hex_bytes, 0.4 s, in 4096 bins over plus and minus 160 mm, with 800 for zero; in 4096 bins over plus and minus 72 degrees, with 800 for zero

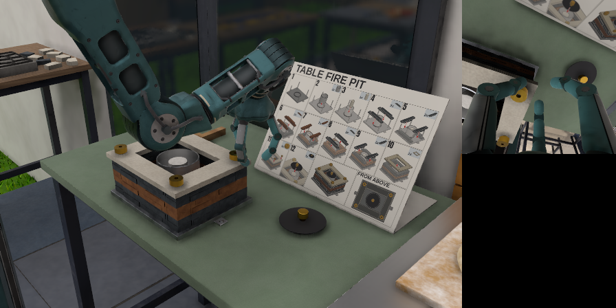R 38 472 970, 0 100 0, 56 0 -83, 47, tips 0 -33 153, 27 16 153, -27 15 152. Base. Camera 603, -1 44 90, 100 2 0

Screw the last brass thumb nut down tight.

6018917FF800800800B1B8008008008008008008008008008028007FF
